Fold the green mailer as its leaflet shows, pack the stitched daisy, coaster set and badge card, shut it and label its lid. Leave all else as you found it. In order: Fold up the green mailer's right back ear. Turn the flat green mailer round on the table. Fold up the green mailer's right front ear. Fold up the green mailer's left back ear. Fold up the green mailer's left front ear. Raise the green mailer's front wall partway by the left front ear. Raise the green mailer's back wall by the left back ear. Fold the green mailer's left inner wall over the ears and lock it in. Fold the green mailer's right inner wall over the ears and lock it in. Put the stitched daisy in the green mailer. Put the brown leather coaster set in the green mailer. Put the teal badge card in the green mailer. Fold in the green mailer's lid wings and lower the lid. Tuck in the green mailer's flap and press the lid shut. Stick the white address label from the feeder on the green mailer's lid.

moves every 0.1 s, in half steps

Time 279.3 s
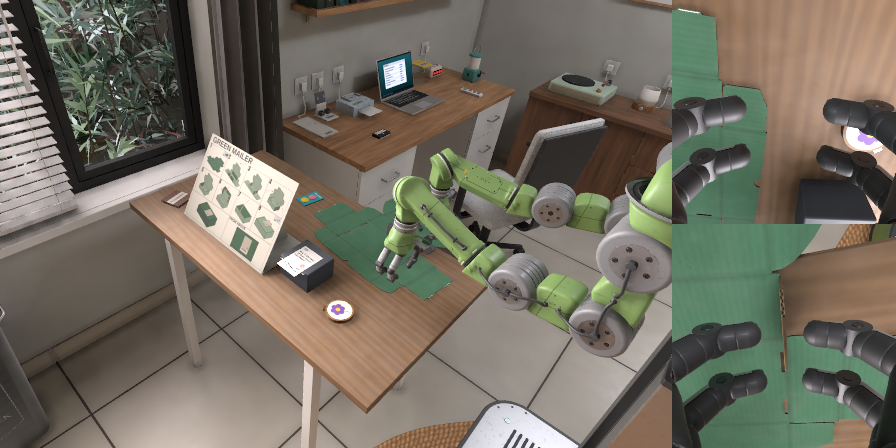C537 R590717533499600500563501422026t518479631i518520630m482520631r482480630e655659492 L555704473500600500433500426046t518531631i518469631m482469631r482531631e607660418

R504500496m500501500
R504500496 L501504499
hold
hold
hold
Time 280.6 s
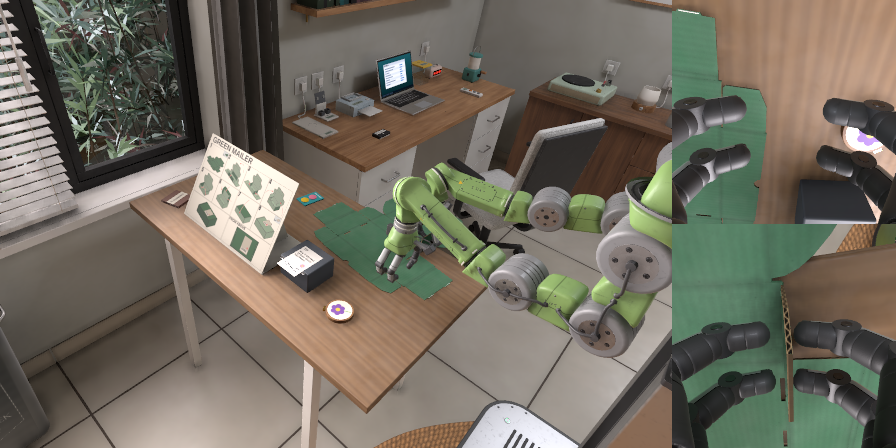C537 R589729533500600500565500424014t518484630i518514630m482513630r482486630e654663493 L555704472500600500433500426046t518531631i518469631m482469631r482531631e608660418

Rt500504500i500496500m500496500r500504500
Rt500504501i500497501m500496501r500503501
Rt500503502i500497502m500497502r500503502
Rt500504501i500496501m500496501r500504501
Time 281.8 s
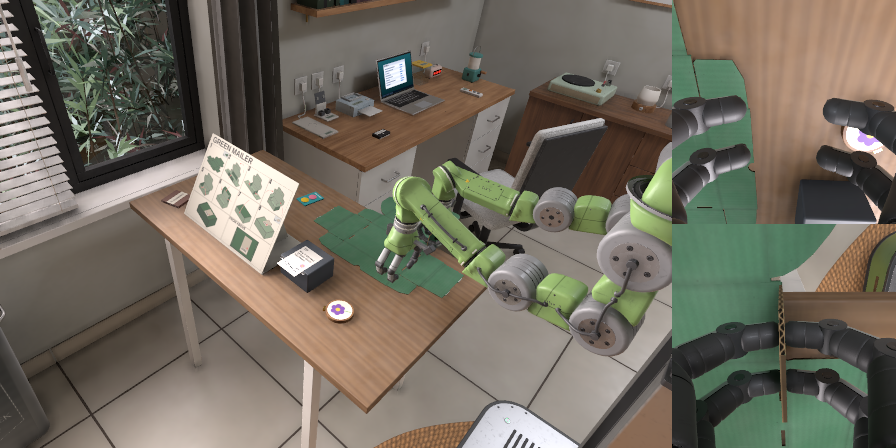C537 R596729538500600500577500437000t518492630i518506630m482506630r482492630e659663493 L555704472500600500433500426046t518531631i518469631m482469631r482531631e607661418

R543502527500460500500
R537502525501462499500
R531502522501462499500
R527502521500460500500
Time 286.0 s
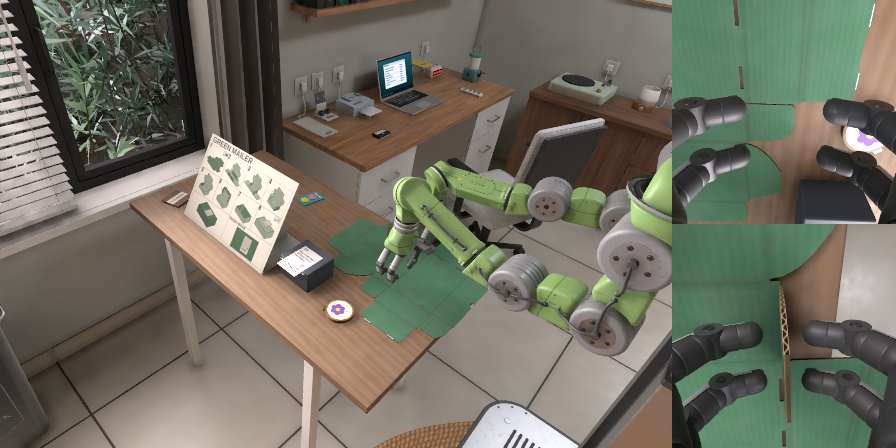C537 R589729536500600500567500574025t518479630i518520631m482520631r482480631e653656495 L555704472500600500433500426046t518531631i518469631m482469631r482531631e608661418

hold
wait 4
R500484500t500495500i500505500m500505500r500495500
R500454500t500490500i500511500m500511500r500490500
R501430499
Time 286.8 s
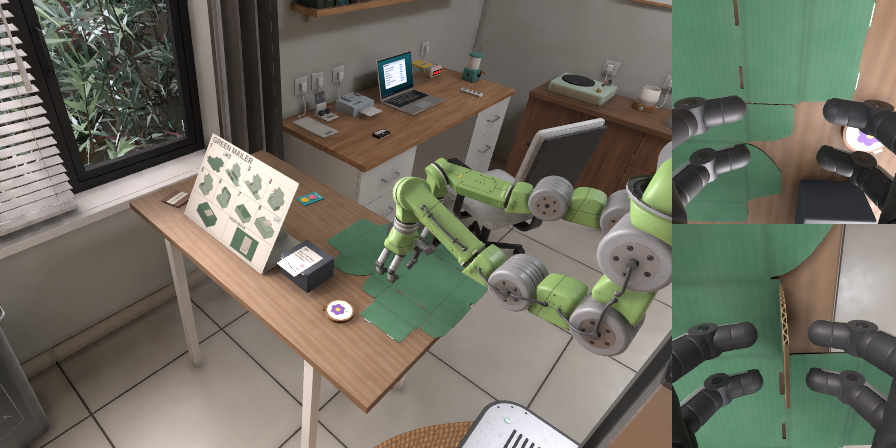C537 R589725536500600500567500574035t518475630i518525631m482525631r482475631e653655494 L555704472500600500433500426046t518531631i518469631m482469631r482531631e608661418

R501422499r500494500
R501424499t500498501e500472500
R500424500t500499500
R500442500
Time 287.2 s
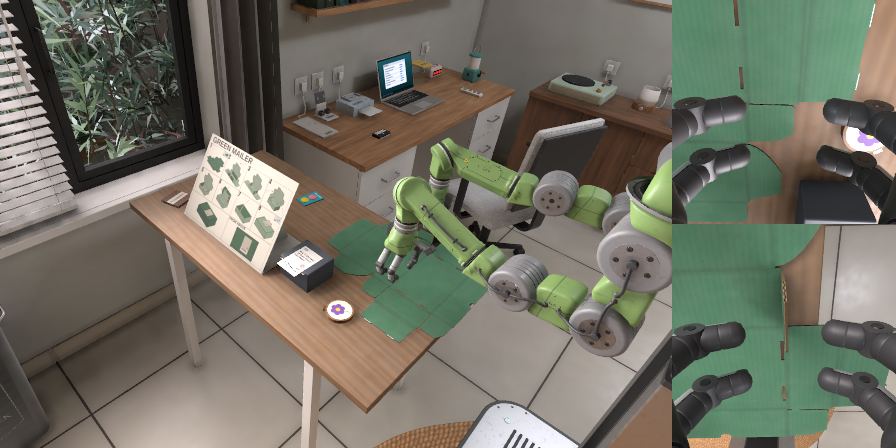C537 R589708536500600500567500574046t518469631i518531631m482531631r482469631e654650494 L555705472500600500433500426046t518531631i518469631m482469631r482531631e607661418

R500470500
hold
hold
hold
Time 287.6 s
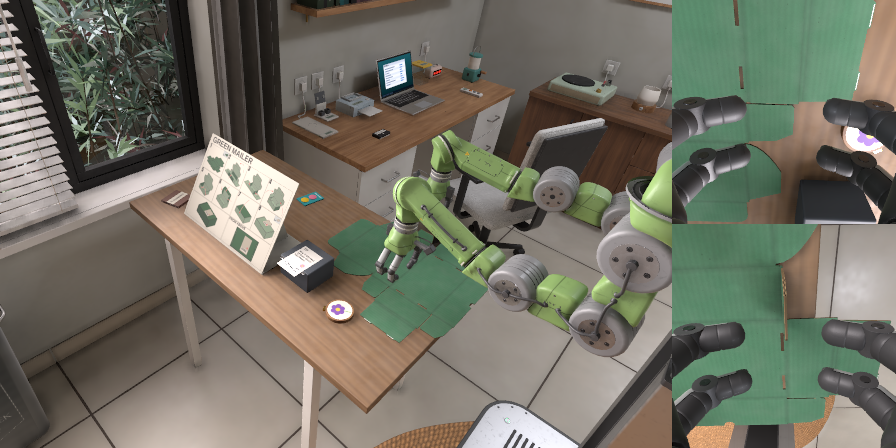C537 R589705536500600500567500574046t518469630i518531631m482531631r482469631e654648494 L555704472500600500433500426046t518531631i518469631m482469631r482531631e607661418

R501502499500542500500 L528522519500506500500t500496500i500506500m500506500r500494500
R501502499500586500500 L555544540500512500500t500490500i500511500m500511500r500489500
R503502500500606500500 L568554550500514500500t500489500i500512500m500512500r500488500
R501502501500608500500 L567554551500514500500t500498499i500503499m500503499r500497499
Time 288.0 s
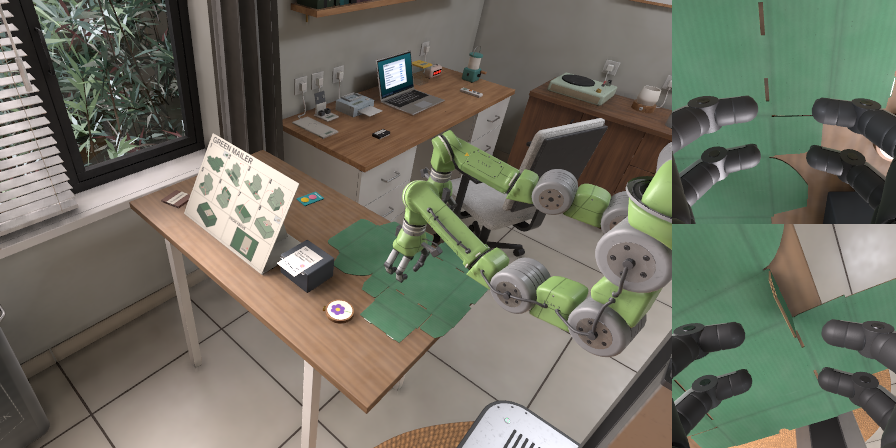C537 R589704536500600500595500533046t518469630i518531631m482531631r482469631e653651494 L564711479500600499428500430029t518522631i518478631m482478631r482522631e611665420

R501502499500608500500 L565554550500514500500t500494497i500510495m500510495r500490495
R499500499500608500500 L564552548503514500500t500501500i500503500m500502500r500497500
R500502497500608500500 L565552547503514500500t500498501
R501502499500606500500 L562554544503512500500t500501500i500500501m500500501r500500501
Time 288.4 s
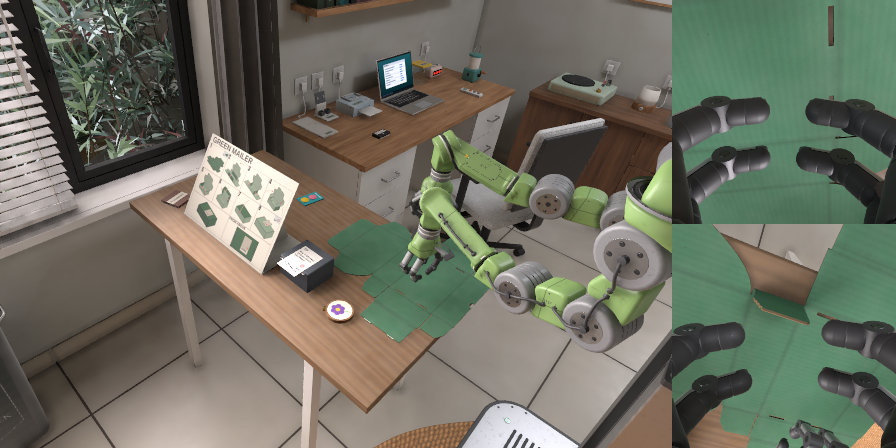C537 R589704536500600500589500455046t518469630i518531631m482531631r482469631e653655495 L577722490500600499422499438022t518521630i518483630m482483630r482517630e616670424

R501502499500608500500 L545566534503508500500t500492497i500511495m500511495r500489495
R500500500500608500500 L524576518t500498501i500499501m500499501r500501501
R499502499500608500500 L509560505e503506503
R505504497500602500500 L503532500t500502502i500494503m500494503r500506503
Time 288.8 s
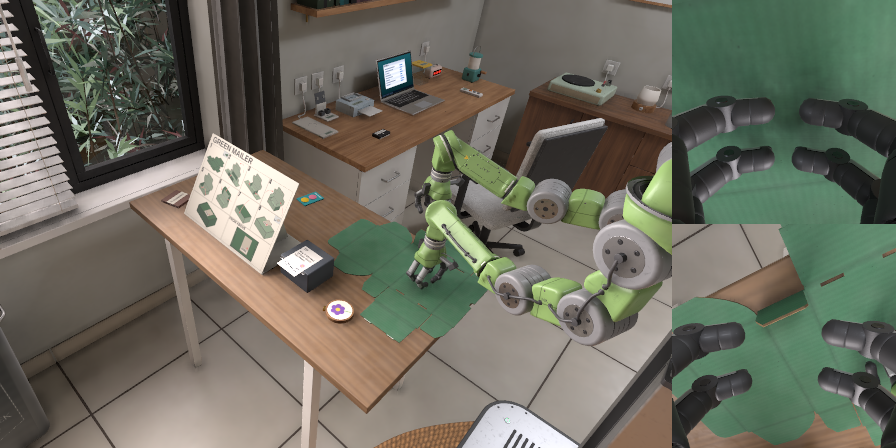C537 R589705536500600500531500405047t518469630i518531631m482531631r482469631e653659495 L584736495500600499419500441017t518517630i518485630m482484630r482515630e617673426

R531510482494576500500 L500518497
R560518468487550502500 L500518497500502500500
R573522463485536505500 L501522499
R574526464485532505500 L501528499t500501501r500501501
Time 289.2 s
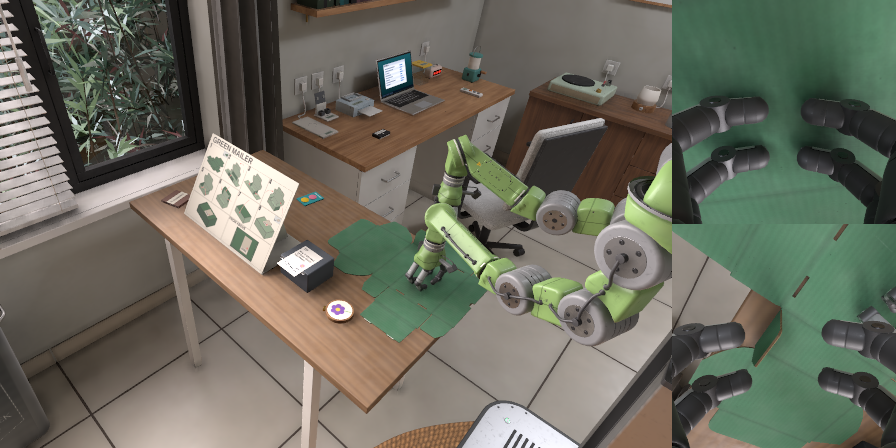C537 R600707531496600494487494401047t518469630i518531631m482531631r482469631e662666491 L584737495500600500419500442019t518518630i518483630m482483630r482517630e617673426

R574528464483532504500 L500528497i500499501m500499501r500501501
R573528463483532504500e569520467 Le501504499
R573528463482534505500e569516465 Li500498502m500498502r500501502
R574528464483534504500e567518460 Lt500501503i500498503
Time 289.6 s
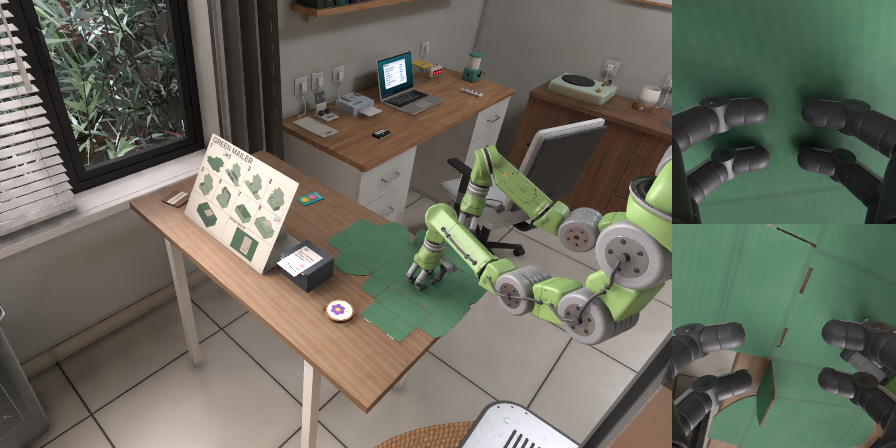C537 R615711522489598485464482409047t518469630i518531631m482531631r482469631e677673484 L584737495500600501419500442019t518518629i518483629m482483629r482518629e617674426

R573528463483532504500e564520458 Lm500498503r500502503
R573528463483532504500e565518453
R571528464485532505500 Lt500501503r500502503
R566534468485530505500 Lt500501504i500498504m500497503
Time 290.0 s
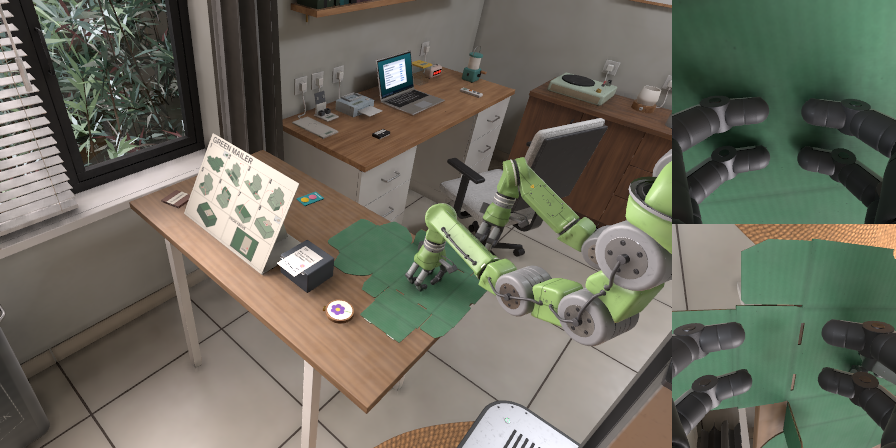C537 R631716515481596478444471423047t518469630i518531631m482531631r482469631e692680473 L584737495500600501419500442019t518518629i518483629m482483630r482518629e617674426

R544560477487520502500 L500528497i500497504r500502504
R522578490494510500500
R505558497 Lm500496503
R500526500 Lt501502504r500503503
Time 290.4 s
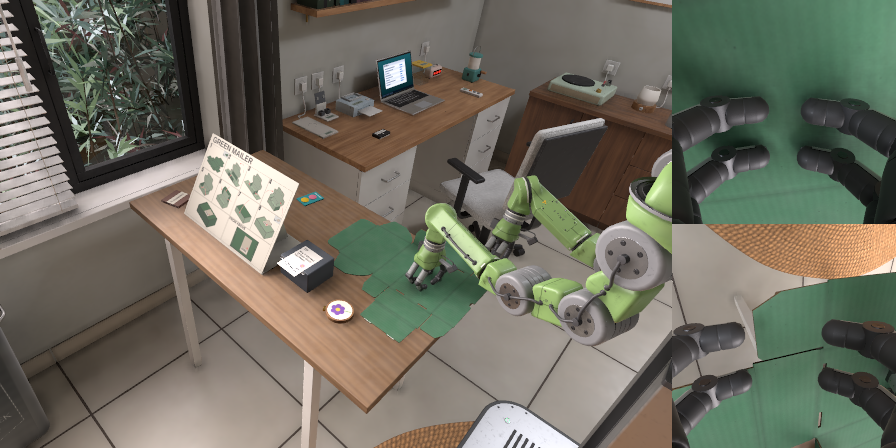C537 R638727511477594475437466431047t518469630i518531631m482531631r482469631e698685467 L584737495500600500419500442019t518517630i518483630m482483630r482517630e617674426

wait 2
Lt500502504i500496504m500496503
Lr500504503
hold
R495506503 Lt500503504
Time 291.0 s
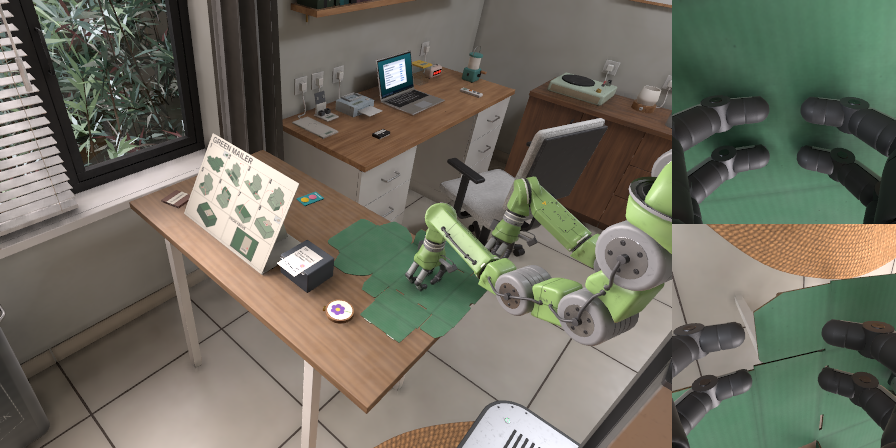C537 R638728511477594475437466430047t518469630i518531631m482531631r482469631e698685467 L584737496500600500419500442019t519517630i518483630m482483630r482517630e617674427

Li500495504m500495503
hold
Lt499503504r500505503
hold
R499516501497500500500
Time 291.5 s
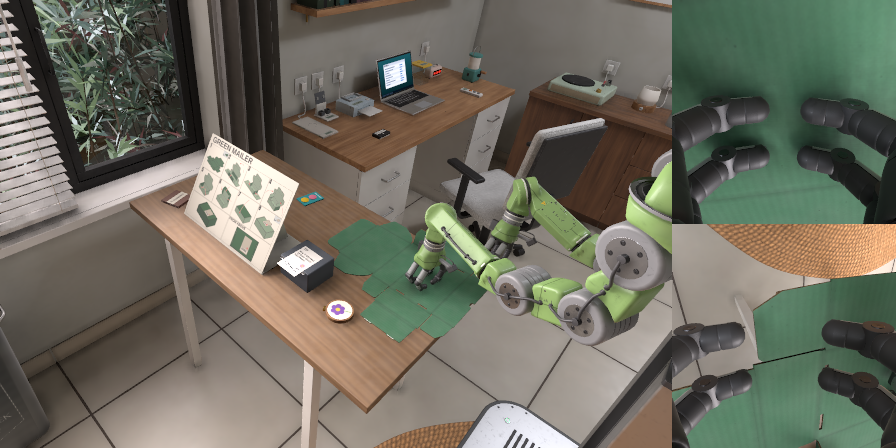C537 R638728511477594475437466430047t518469630i518531631m482531631r482469631e698685467 L584737496500600500419500442018t518517630i518483630m482483630r482517630e617674427

R496536499496500502500 Li500494504
R493550499495500503500 Lt500504504
R493554499495500506500 Lm500494503
R491544495 Li500493504
